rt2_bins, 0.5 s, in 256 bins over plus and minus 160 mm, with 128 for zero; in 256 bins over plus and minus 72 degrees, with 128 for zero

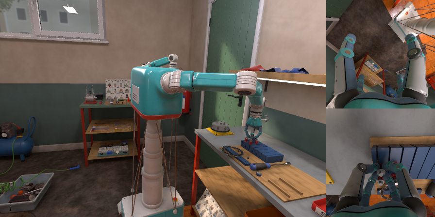R 505 -382 74, 0 0 -100, -81 -59 0, 12, tips 0 -12 122, 13 0 122, 0 13 122, -12 0 122. L 299 363 330, 0 0 -100, 0 -100 0, 126, tips 0 73 123, 73 0 123, 0 -73 123, -73 0 123. Base. Camera -366 -1096 482, 36 90 -24, 93 -36 3

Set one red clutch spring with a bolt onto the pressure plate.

0 126 161 161 128 128 128 255 128 128 128 128 128 128 128 128 128 128 128 128 128 128 128 128 128 128 0 128 128 128 128 128 128 128 128 128 128 128 128 128 128 128
